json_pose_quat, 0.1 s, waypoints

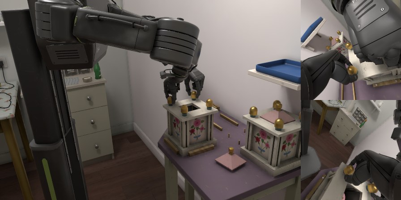R 350 52 175, 2 -3 -100, -42 91 -3, 13, tips 11 22 104, 14 59 105, 5 37 59, -8 34 52, -18 33 47. L 437 103 176, -2 2 -100, -71 71 3, 12, tips 13 -24 104, 13 -60 105, 6 -37 60, -8 -34 53, -18 -33 48. Base. Camera 352 -877 555, -8 92 -37, 100 6 -6
{"right": {"position": [0.350, 0.052, 0.175], "rotation": [0.005, -0.214, 0.977, -0.016], "gripper": 0.013, "thumb": [0.011, 0.022, 0.104], "index": [0.014, 0.059, 0.105], "middle": [0.005, 0.037, 0.059], "ring": [-0.008, 0.034, 0.052], "little": [-0.018, 0.033, 0.047]}, "left": {"position": [0.437, 0.103, 0.176], "rotation": [0.006, 0.382, -0.924, -0.012], "gripper": 0.012, "thumb": [0.013, -0.024, 0.104], "index": [0.013, -0.060, 0.105], "middle": [0.006, -0.037, 0.060], "ring": [-0.008, -0.034, 0.053], "little": [-0.018, -0.033, 0.048]}, "base": [0.000, 0.000, 0.000]}

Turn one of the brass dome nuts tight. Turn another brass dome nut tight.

{"right": {"position": [0.349, 0.055, 0.178], "rotation": [-0.001, -0.371, 0.929, -0.003], "gripper": 0.012, "thumb": [0.012, 0.022, 0.103], "index": [0.014, 0.057, 0.105], "middle": [0.005, 0.037, 0.058]}, "left": {"position": [0.439, 0.102, 0.177], "rotation": [0.000, 0.532, -0.847, 0.000], "index": [0.013, -0.058, 0.105], "little": [-0.017, -0.033, 0.048]}, "base": [0.000, 0.001, 0.000]}
